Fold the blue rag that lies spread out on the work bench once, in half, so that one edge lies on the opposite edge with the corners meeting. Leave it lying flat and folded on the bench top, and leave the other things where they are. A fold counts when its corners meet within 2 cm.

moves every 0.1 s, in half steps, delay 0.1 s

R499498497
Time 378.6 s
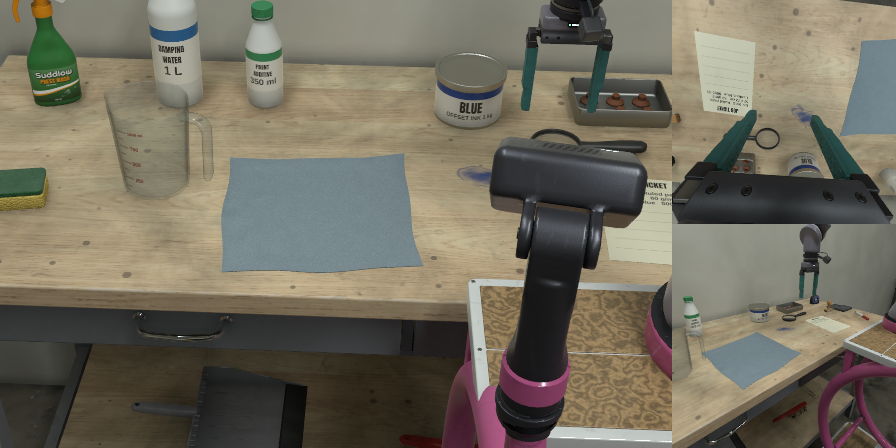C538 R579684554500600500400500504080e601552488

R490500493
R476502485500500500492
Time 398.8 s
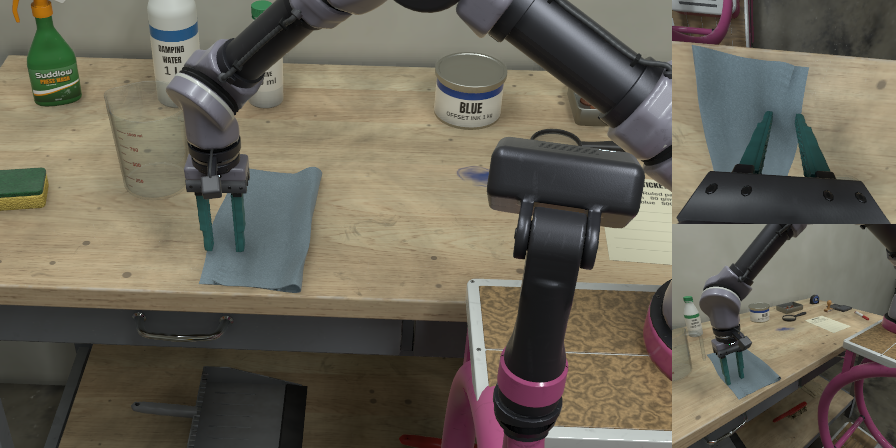C538 R463726526502600500400502505032e527599492

R503502499
R501502498
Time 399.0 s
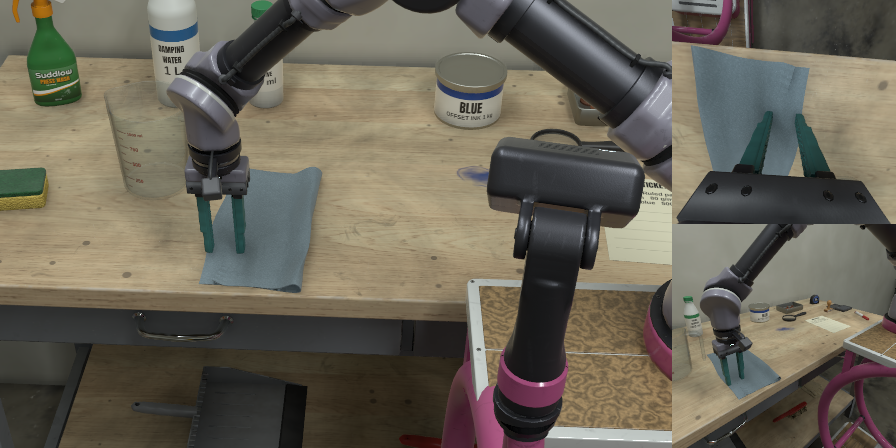C538 R463727526502600500400502505032e527599492

hold
R501500498
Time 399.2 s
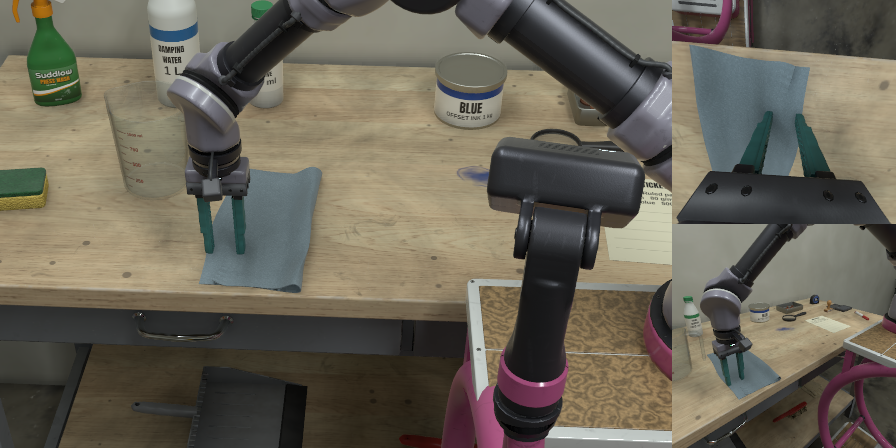C538 R463727526502600500400502505032e527599492

R501502498
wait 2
R501502498500500500496
hold
R501504498
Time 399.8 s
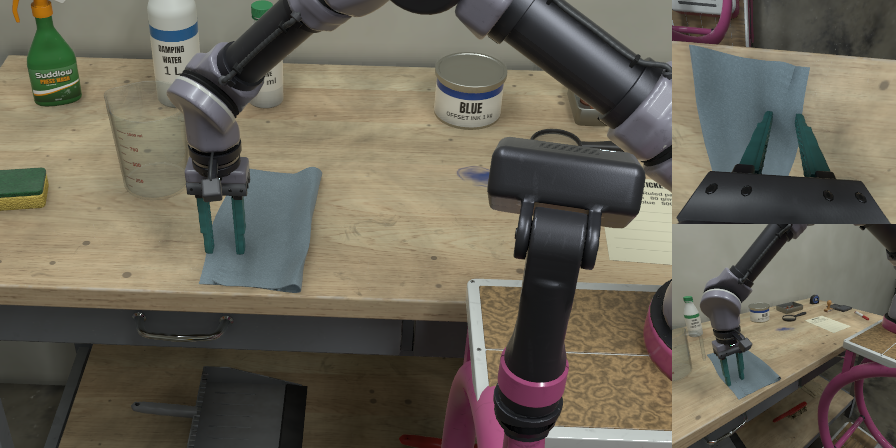C538 R463727526502600500400502505028e527599492

hold
R501504498500500500496
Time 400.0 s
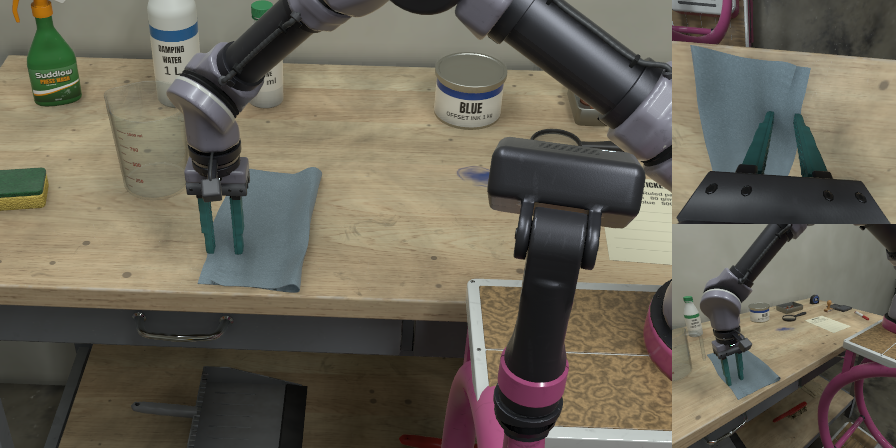C538 R463727526502600500400502505029e527599492

hold
R499502497500500500496
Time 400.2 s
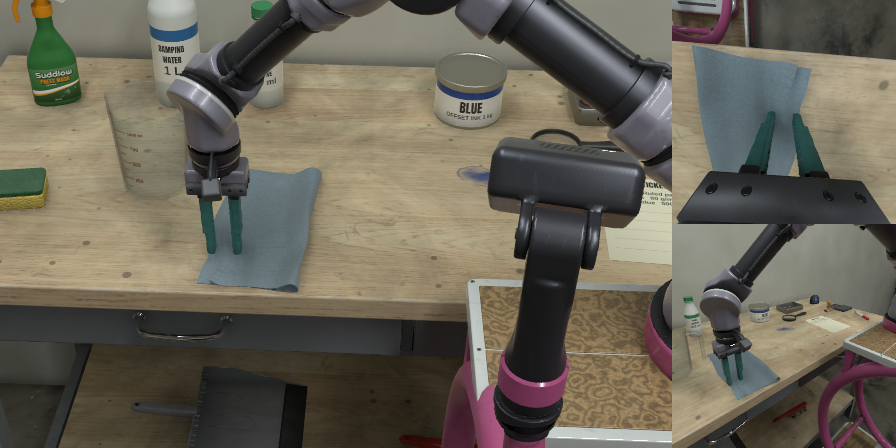C538 R463727526502600500400502505025e527599492

R496504498
R496504498500500500496
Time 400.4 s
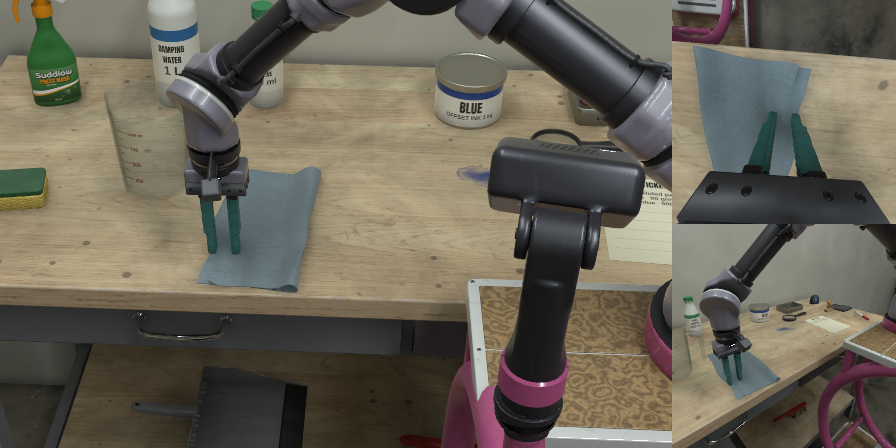C538 R462727526502600500400502505018e527599492

R496504498
R496504498
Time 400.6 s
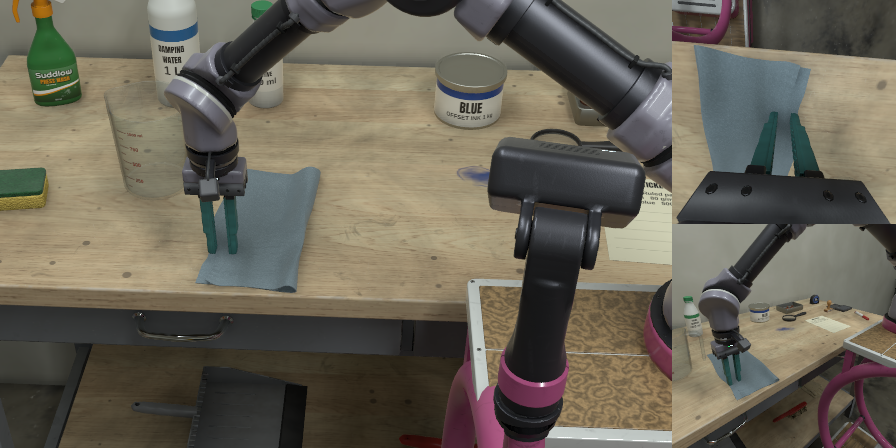C538 R462727526502600500400502505017e526600492

R496502498
R496502498
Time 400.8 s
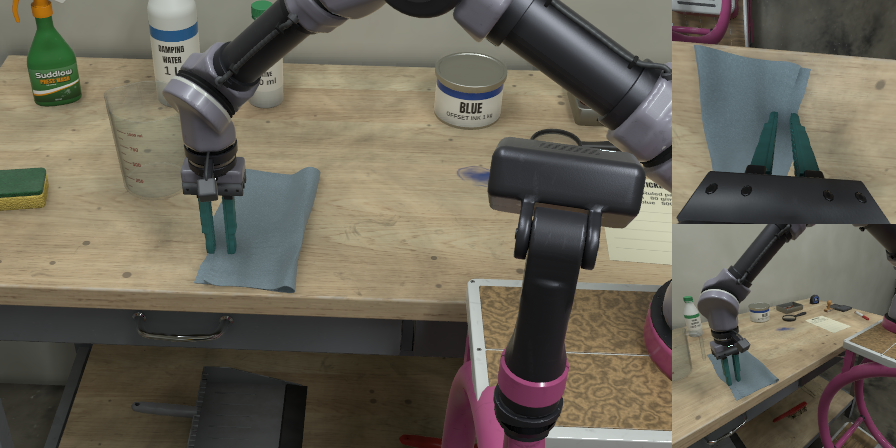C538 R461727526502600500400502505017e526600492

hold
R501504498
